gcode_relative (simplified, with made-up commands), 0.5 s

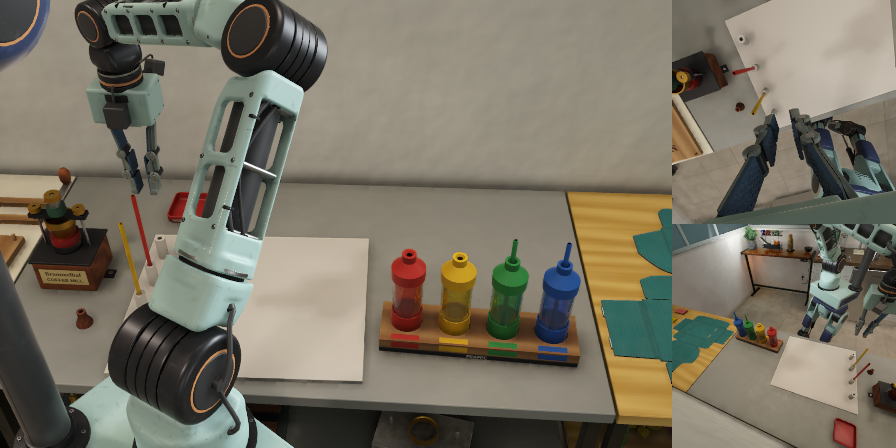R 291 412 323, -1 -1 -100, 53 -84 1, 19. Base. Camera -258 -501 1058, 57 52 -64, 65 -76 -3

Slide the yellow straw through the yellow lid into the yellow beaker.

G91 G1 X-31.5 Y45.6 Z-56.4 A-0.1 B0.2 C1.9 S19.4
